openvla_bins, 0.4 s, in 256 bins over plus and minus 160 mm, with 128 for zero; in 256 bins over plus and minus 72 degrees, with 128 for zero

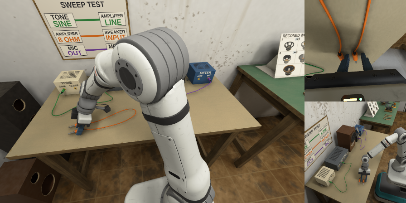R -342 129 585, -47 77 43, 41 62 -67, 33. Base. Camera 1331, 0 -73 -68

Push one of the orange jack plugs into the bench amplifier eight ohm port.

128 128 128 128 128 128 0 128 128 128
